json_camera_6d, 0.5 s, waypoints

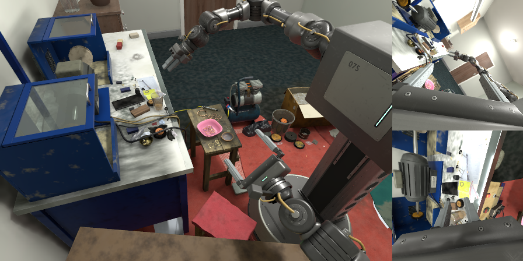R -140 -309 1123, -72 57 39, 51 6 86, 31. L 131 50 630, -45 -68 58, 64 -70 -32, 110. Camera 1456, 0 -70 -72
{"right": {"position": [-0.140, -0.309, 1.123], "rotation": [-0.460, -0.821, 0.338, 0.513, 0.065, 0.856], "gripper": 0.031}, "left": {"position": [0.131, 0.050, 0.630], "rotation": [-0.619, -0.229, -0.751, 0.641, -0.700, -0.315], "gripper": 0.110}}

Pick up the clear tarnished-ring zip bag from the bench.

{"right": {"position": [-0.201, -0.250, 1.209], "rotation": [-0.336, -0.676, 0.656, 0.748, 0.232, 0.622], "gripper": 0.022}, "left": {"position": [0.148, 0.043, 0.678], "rotation": [-0.740, 0.186, -0.647, 0.260, -0.807, -0.529], "gripper": 0.110}}
